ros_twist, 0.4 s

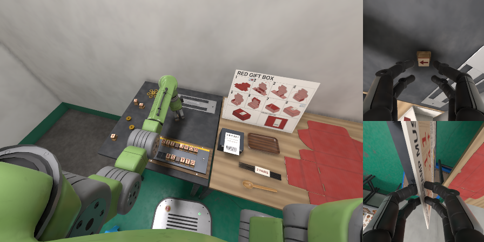R -17 -672 1117, -10 -36 -93, 98 14 -16, 0, tips 19 -7 146, 18 7 146, -18 7 146, -18 -6 146. L 625 96 868, 7 -19 -98, 94 33 0, 36, tips 18 26 147, 18 -26 146, -18 -26 146, -18 26 147. Base. Head 8 55. Camera 104 7 1549, 57 8 -82, 14 -99 0

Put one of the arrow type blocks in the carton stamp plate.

right_twist: {linear: {x: 0.000, y: 0.000, z: 0.000}, angular: {x: 0.00, y: 0.00, z: 0.00}}
right_gripper: {position: 0.001}
right_thumb: {thumb_x: 0.000, thumb_y: 0.000, thumb_z: 0.000}
right_index: {index_x: 0.000, index_y: 0.000, index_z: 0.000}
right_middle: {middle_x: 0.000, middle_y: 0.000, middle_z: 0.000}
right_ring: {ring_x: 0.000, ring_y: 0.000, ring_z: 0.000}
left_twist: {linear: {x: 0.000, y: 0.002, z: -0.025}, angular: {x: 0.00, y: 0.00, z: 0.00}}
left_gripper: {position: 0.031}
left_thumb: {thumb_x: 0.000, thumb_y: 0.009, thumb_z: 0.005}
left_index: {index_x: 0.000, index_y: -0.014, index_z: 0.005}
left_middle: {middle_x: 0.000, middle_y: -0.017, middle_z: 0.005}
left_ring: {ring_x: 0.000, ring_y: 0.017, ring_z: 0.005}
cmd_vel: {linear: {x: 0.000, y: 0.000}, angular: {z: 0.000}}
head: {pan: 0.00, tilt: 0.00}
